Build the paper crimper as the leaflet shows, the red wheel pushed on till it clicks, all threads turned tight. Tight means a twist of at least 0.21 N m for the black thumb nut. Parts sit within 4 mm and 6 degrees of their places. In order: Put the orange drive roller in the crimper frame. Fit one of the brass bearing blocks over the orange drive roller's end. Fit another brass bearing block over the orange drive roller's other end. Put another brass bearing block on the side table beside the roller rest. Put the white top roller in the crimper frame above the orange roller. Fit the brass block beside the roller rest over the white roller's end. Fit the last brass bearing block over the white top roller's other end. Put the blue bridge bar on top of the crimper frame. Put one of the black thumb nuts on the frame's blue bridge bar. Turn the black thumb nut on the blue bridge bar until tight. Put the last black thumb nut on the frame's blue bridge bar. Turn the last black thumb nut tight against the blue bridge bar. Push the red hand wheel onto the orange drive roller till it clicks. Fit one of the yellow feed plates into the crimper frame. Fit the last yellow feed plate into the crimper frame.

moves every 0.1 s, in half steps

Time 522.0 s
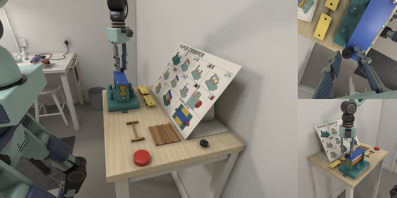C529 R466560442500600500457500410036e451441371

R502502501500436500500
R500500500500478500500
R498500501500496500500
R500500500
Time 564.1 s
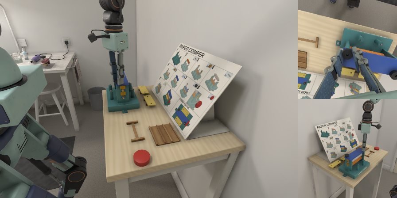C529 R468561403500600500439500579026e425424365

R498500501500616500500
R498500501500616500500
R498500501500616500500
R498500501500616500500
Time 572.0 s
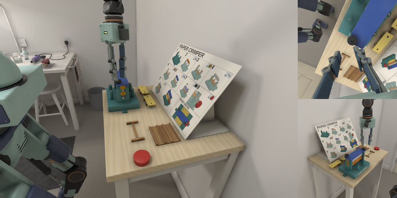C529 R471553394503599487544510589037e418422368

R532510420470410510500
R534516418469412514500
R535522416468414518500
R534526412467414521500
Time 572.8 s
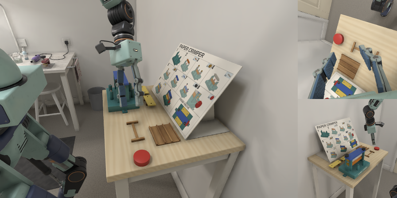C529 R486564357512587451422539549066e433430372

R534554414461424541500
R532560420462428543500
R526564433465438540500
R520564447471450535500
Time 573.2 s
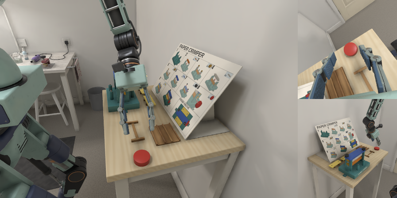C529 R493576340516576437401515492066e449442379

R513552470480466525500
R505540483487478515500
R500522494494488507500
hold
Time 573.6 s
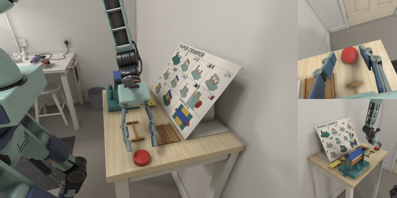C529 R495585335519571432404499472066e456452383

hold
hold
R501516490501502498500
R501534482501504498500
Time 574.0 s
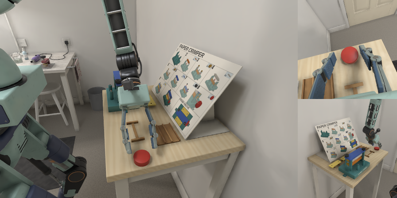C529 R495588334519571432404500473066e457453384

R501536484
R500524492
R499512498
hold
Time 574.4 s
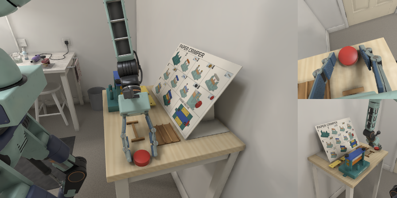C529 R495592332518571432403500474066e460458385

hold
R500500500500500500475
hold
hold
hold
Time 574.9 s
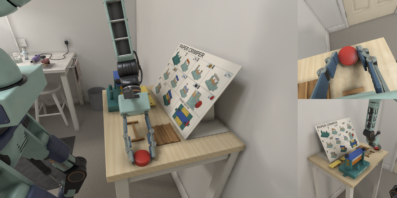C529 R495592332518571432403500474051e460458386

hold
hold
hold
hold
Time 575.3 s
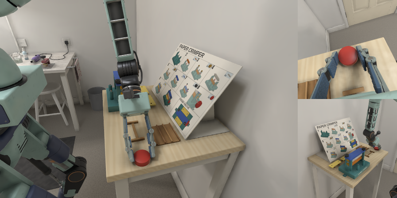C529 R495592332518571432403500474050e460458385

R499478502506500502500
R498458508515500505500
R489452524533500510500
R484456541546500514500
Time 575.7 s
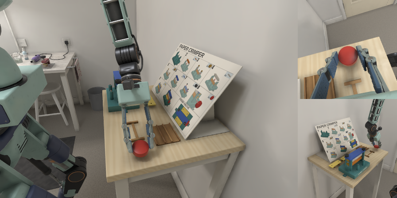C529 R493584336515582445404500473050e455447376

R481466557554500516500
R479478565556502516500
R478484569558500515500
R477488572558500515500
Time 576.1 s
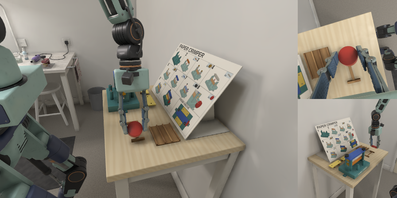C529 R488579350505598483404500473050e447434351

R475492576558500515500
R474496580559500518500
R474500580560500516500
R476502582560500516500
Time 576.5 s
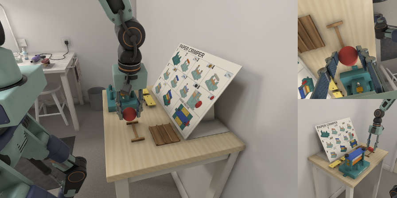C529 R483578367493597525404500473050e446437325

R476504583560500516500
R476506583560500516500
R478508575554502514500
R481510565545502511500
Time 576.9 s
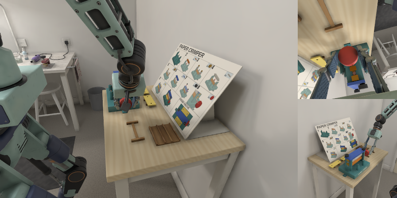C529 R478580384483578560404500473050e451457299

R487508552531500507500
R489506538515500505500
R494502521
R498500508
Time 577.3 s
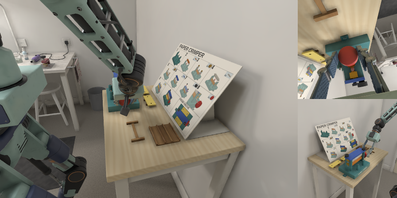C529 R476580391481571568404500473050e454469292

R500500500
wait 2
R499500502
R496500505
R495500509502500499500
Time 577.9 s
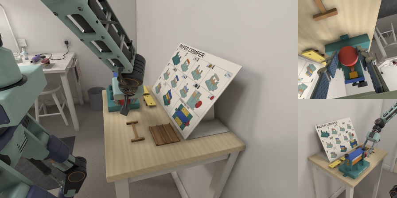C529 R476581391481571568404500473050e454469292

R497500510
R497500510500500500500
R497500512
R497500510
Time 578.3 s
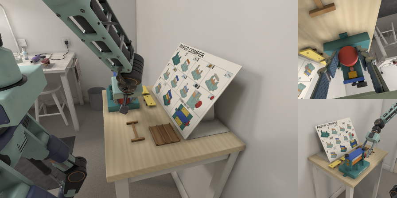C529 R475581394481571568404501473050e455469293

R497500510
R497500512
R497500512
R497500512
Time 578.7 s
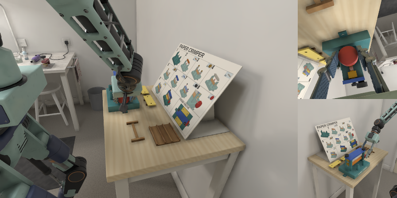C529 R474581396482571568404501473050e456469294

R495500515
R494500519
R494500521
R499500502500500500500
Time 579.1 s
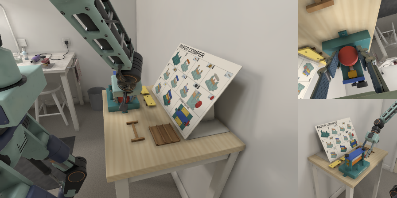C529 R474580396482571568404501473050e457468295

hold
hold
hold
hold
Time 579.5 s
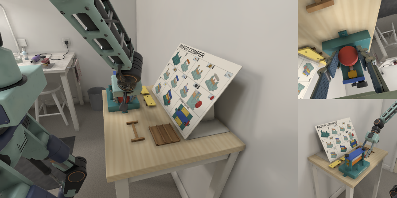C529 R474580396482571568404501473050e456468295

hold
R499500502
R501500498
R502500492
R503500490
hold
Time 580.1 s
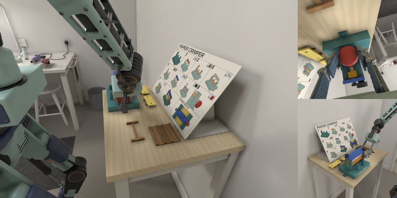C529 R474580395482571568404501473050e456469294

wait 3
R500500500
hold
hold
R501500498
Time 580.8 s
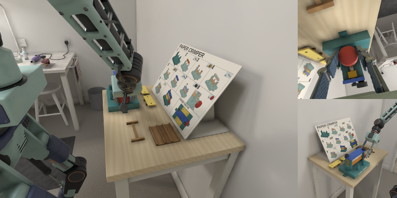C529 R474580395482571568404501473050e456469294

R501500498500500500512
hold
hold
hold
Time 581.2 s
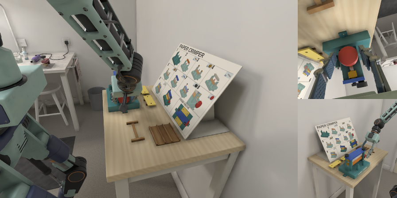C529 R474580395482571568404501473063e456469294

R501498498
R506484481
R512468466499496496500
R524462476490478476500
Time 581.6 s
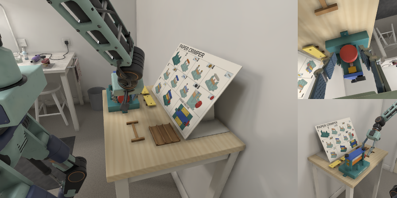C529 R476576390482572567405504470062e452466292

R536466498482458455540
R548478529477442445540
R554492549473434444540
R558502565470428447540
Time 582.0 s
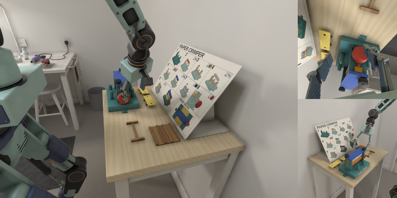C529 R487572397490589545435528429091e455452310

R558508571467424451500
R556518573465424456500
R554526570463424462500
R546538562465430471500
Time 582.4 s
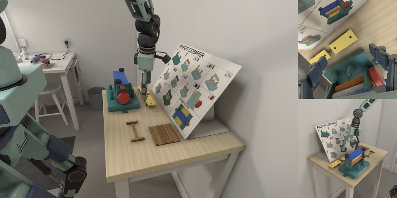C529 R499577413500599517495517402111e464450341

R536544546471440479500
R523544528477454487500
R513540514484472491500
R505524504491486495500
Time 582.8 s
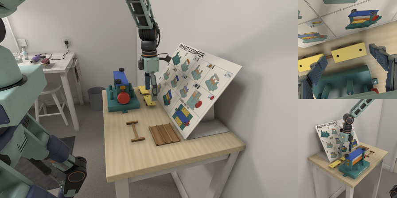C529 R504586419506600502526500404111e469458358

R500508500
hold
hold
R501520498
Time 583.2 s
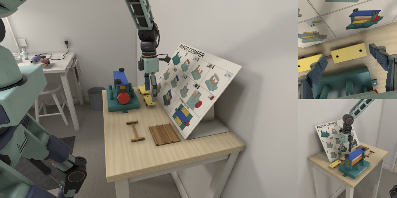C529 R504586419506600502527500404111e469458359

R501538496
R501540498
R500526500
R500514500
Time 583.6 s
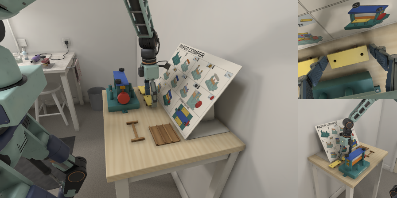C529 R504594418506600502527500404111e472462361

hold
R500500500
R500500500500500500483
hold
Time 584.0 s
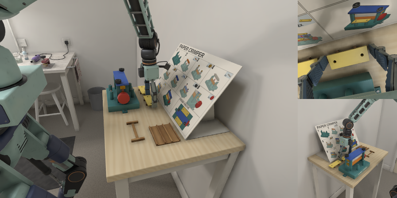C529 R504594418506600502527500404107e472463361

hold
hold
hold
hold
R500500500500500500494
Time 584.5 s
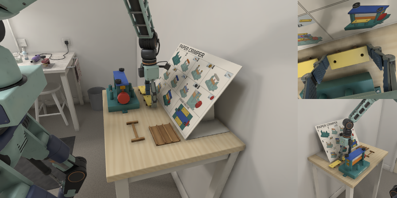C529 R504594418506600502526500404099e472463361

hold
hold
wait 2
R498478499
R496452501
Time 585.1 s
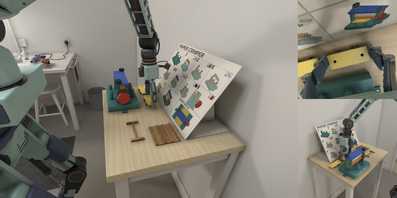C529 R504592418506600502527500404098e471461360

R485428510
R469414520
R446420528
R430440534
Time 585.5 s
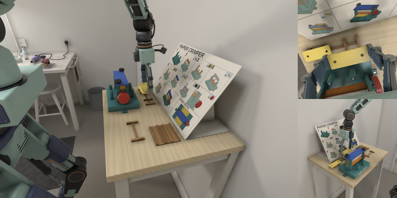C529 R497575422507600502526500404098e463450359

R426470530
R431496521
R452514509
R471522500
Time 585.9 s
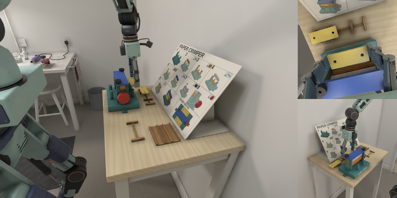C529 R483572427507600501527500404098e458445363

R486516498
hold
hold
hold
R501502498
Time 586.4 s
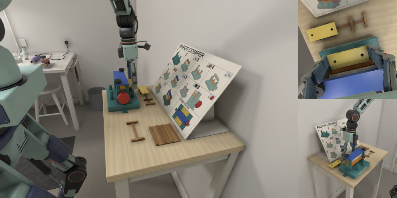C529 R481574426506600502527500404098e458445364

R499506498
R498508499
R498510499
R500510500
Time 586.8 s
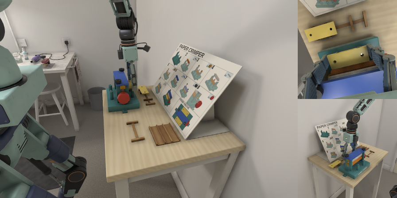C529 R481576426506600502527500404098e458446364

R500512500
R499510502
hold
R500500500
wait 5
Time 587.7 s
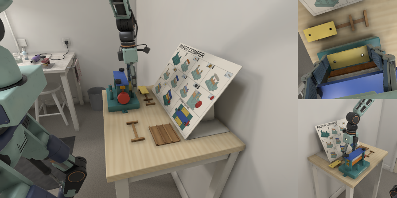C529 R481578426506600502527500404098e459447365

R500500500500500500510
hold
hold
hold
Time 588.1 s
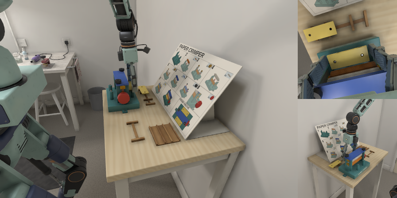C529 R481578426506600502527500404109e459447365

R500498500
R502480501
R507460504501500498500
R517456526502500492500
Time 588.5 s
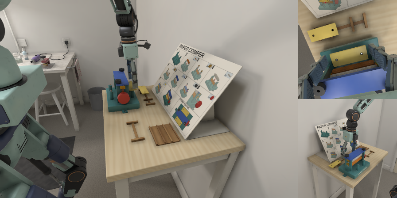C529 R482572427508600502526500404109e457444363

R529468550502500486503
R537502571503500482500
R541536579505500483500
R535556566505500485500
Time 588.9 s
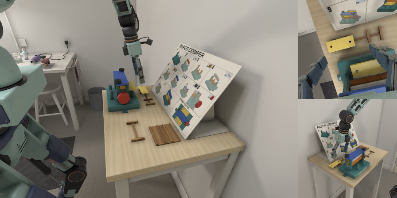C529 R490575443519598505526500404112e457448374

R526560547504500487500
R515554527503498490500
R509542511
R504524501501500496500
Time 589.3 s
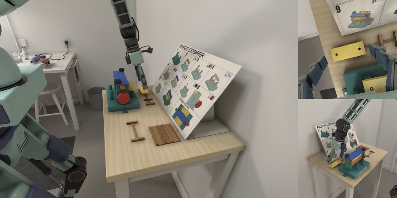C529 R493585448524597506527499404112e459455383

R500508500
hold
hold
hold
hold
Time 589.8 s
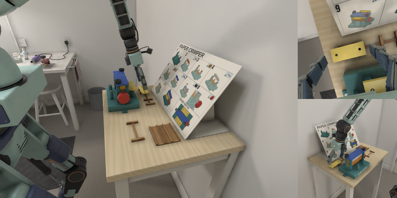C529 R493585448525597506527499404112e458455384

R504520501501500502500
R508538500
R508538500
R502526501
